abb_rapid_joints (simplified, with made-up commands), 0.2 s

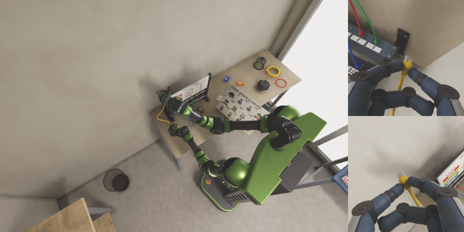R joints -38 63 73 -35 -62 159, 778 129 1445, 73 -36 -58, -65 -64 -42, 0, tips 0 -12 146, 12 11 147, -12 -22 98. L joints -9 13 93 -27 -71 -62, 701 145 999, 69 -33 -64, 10 93 -37, 0, tips 0 12 147, 12 -11 144, -12 22 97. Torso joints 728. Base. Camera 146 537 2552, 35 -27 -89, -68 -73 -5
T_ROB_R: MoveAbsJ [-38.4,62.5,72.8,-34.5,-61.9,158.8], v10, fine, tool0;
T_ROB_R: g_MoveTo 0.0;
T_ROB_R: Set_thumb [0.0,-11.6,146.1];
T_ROB_R: Set_index [11.5,10.9,147.2];
T_ROB_R: Set_middle [-11.5,-21.7,97.6];
T_ROB_L: MoveAbsJ [-8.7,13.1,92.7,-27.0,-71.4,-61.8], v10, fine, tool0;
T_ROB_L: g_MoveTo 0.0;
T_ROB_L: Set_thumb [0.0,11.6,146.6];
T_ROB_L: Set_index [11.5,-11.3,144.2];
T_ROB_L: Set_middle [-11.5,21.6,97.2];
Set_torso [727.9];
Set_base [0.0,0.0,0.0];

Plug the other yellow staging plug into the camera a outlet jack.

T_ROB_R: MoveAbsJ [-36.8,56.4,82.7,-30.2,-62.3,155.3], v200, fine, tool0;
T_ROB_R: Set_thumb [0.0,0.2,141.9];
T_ROB_R: Set_index [11.5,-7.0,139.1];
T_ROB_R: Set_middle [-11.5,-22.0,96.8];
T_ROB_L: MoveAbsJ [-10.0,10.3,95.2,-32.1,-62.7,-64.6], v150, fine, tool0;
T_ROB_L: g_MoveTo 0.5;
T_ROB_L: Set_thumb [0.0,-1.7,141.1];
T_ROB_L: Set_index [11.5,7.2,134.3];
T_ROB_L: Set_middle [-11.5,21.6,97.0];
Set_base [0.0,0.1,0.0];
